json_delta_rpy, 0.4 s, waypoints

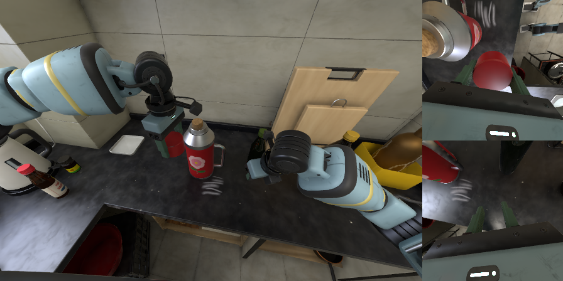R 466 -136 157, 33 9 -94, 26 -96 0, 38. L 490 135 269, 0 -1 -100, -95 32 0, 68. Base. Head 3 43. Camera 189 4 573, 73 3 -68, 5 -100 0

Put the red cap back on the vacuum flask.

{"right": {"position": {"x": 0.1, "y": -0.2, "z": -0.8}, "rotation": {"roll": 0.0, "pitch": 0.1, "yaw": 0.0}}, "left": {"position": {"x": 50.9, "y": -31.2, "z": 50.7}, "rotation": {"roll": 0.1, "pitch": -0.2, "yaw": 0.0}, "grip": 0.53}, "base": {"forward": -0.2, "left": 0.4, "turn_left": 0.0}, "head": {"pan": -0.1, "tilt": 0.0}}
